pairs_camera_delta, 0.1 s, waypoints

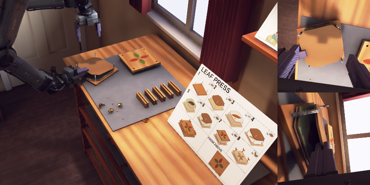R -270 -110 1605, 63 -36 68, 12 -83 -55, 3. L -250 -283 1588, -1 76 65, 88 -30 37, 94. Base. Camera 1024, 1 -76 -65

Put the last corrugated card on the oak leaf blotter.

R: position x=+0 y=+1 z=+1 rotation rx=-0.1 ry=-0.2 rz=-0.5 grip=+19 | L: position x=+0 y=+0 z=+0 rotation rx=-0.1 ry=+0.4 rz=+0.2 | base forward=+0 left=+0 turn_left=+0.0
